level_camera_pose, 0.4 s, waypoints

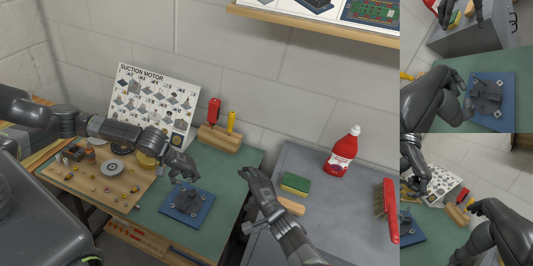R 194 716 579, -23 76 61, -16 -64 75, 96, tips 15 -12 123, 21 106 124, 4 106 125, -13 107 122, -28 104 102. L -3 758 626, 0 100 0, -98 0 -20, 7, tips 17 -31 106, 18 -63 108, 7 -44 73, -10 -40 65, -22 -39 59. Base. Camera 868, 4 64 77, 100 -7 0
R548679395477576561484436575096t500500500i500500500m500500500r500500500l500500500 L499689406500600500402500480007t500500500i500500500m500500500r500500500l500500500 B500500500

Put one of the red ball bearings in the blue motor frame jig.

R549679395 L499689406500600500402500480018t499508500i499493500m500500501r500500501
